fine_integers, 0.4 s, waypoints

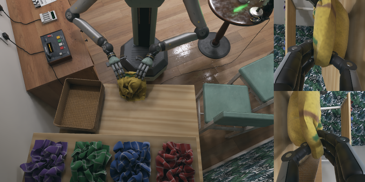R 612 -157 865, 90 43 -7, 7 3 100, 6, tips 0 -18 145, 23 2 147, 0 6 148, -23 2 146. L 615 -26 857, 90 -43 -10, -9 4 -100, 9, tips 0 17 145, 23 -5 147, 0 -10 148, -23 -2 147. Base. Camera 1183 -5 2008, -38 -3 -93, -2 100 -3
61237,-15679,86537,10072,15938,14804,631,0,-1793,14536,2303,246,14676,0,609,14849,-2303,181,14619,61486,-2645,85735,-10187,16150,-14652,888,0,1700,14537,2303,-457,14656,0,-959,14831,-2303,-166,14677,0,0,0

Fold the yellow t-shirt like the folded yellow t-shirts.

63560,-15873,90891,10057,15952,14802,0,0,-342,14006,2303,-416,14386,0,-553,14372,-2303,-395,14355,64000,-2429,90111,-10173,16154,-14645,0,0,191,13928,2303,205,14342,0,258,14341,-2303,620,14296,-5,-15,0
